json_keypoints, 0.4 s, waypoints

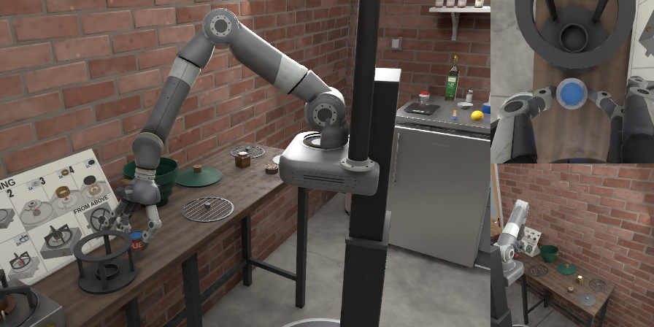R 556 328 73, 8 33 -94, 97 -24 0, 50, tips 0 -39 176, 30 106 171, 0 35 178, -30 106 171. Camera -157 1295 762, 32 -87 -37, -94 -34 -2
{"arm": {"points": [546.2, 289.1, 185.7, 521.6, 336.8, 72.8, 589.5, 320.0, 72.6], "thumb": [0.0, -38.5, 175.5], "index": [30.3, 106.4, 171.3], "middle": [0.0, 34.8, 177.7], "ring": [-30.3, 106.4, 171.4]}}

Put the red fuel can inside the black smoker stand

{"arm": {"points": [549.3, 301.8, 182.6, 531.7, 347.8, 69.7, 585.7, 334.5, 69.5], "thumb": [0.0, -24.0, 171.9], "index": [30.3, 108.7, 170.2], "middle": [0.0, 10.8, 170.8], "ring": [-30.3, 108.7, 170.2]}}
